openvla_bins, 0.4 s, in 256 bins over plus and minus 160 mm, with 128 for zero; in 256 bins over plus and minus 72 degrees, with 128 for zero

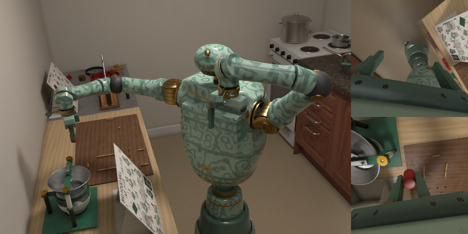R -481 92 1780, 7 88 47, -32 -43 84, 26. L 167 40 1234, 2 90 43, -78 -25 57, 110. Base. Camera 1168, -6 -88 -47

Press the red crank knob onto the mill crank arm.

128 128 128 128 128 128 38 128 128 128 128 128 128 255 146 155 140
